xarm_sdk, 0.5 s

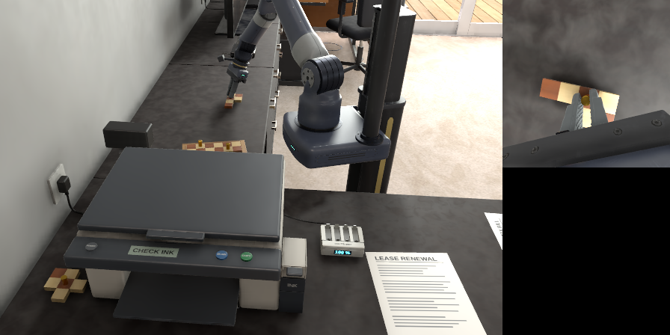R 280 -468 40, 33 6 -94, 17 -99 -1, 13. Base. Camera 614 1339 855, -19 -82 -54, -97 23 0
arm.set_servo_cartesian([280.3, -468.1, 39.6, -179.6, -19.8, 9.8])
arm.set_gripper_position(104)
base.move(0.0, 0.0, 0.0)

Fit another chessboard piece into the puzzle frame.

arm.set_servo_cartesian([320.0, -410.4, 113.7, -179.7, -19.7, -2.3])
arm.set_gripper_position(2)
